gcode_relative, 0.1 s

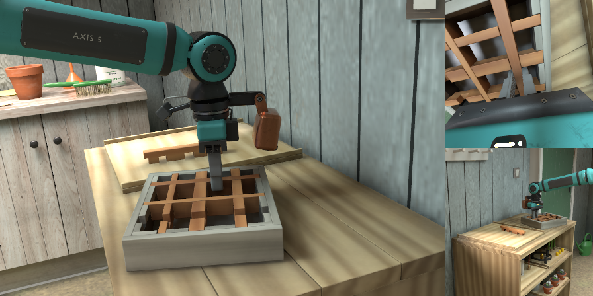R 766 10 50, 0 0 -100, 36 93 0, 16. Camera 514 -702 348, 34 89 -30, 92 -37 -8

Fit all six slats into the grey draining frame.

G91 G1 X-0.3 Y-0.6 Z0.0 A0.0 B0.0 C0.0 S28.2
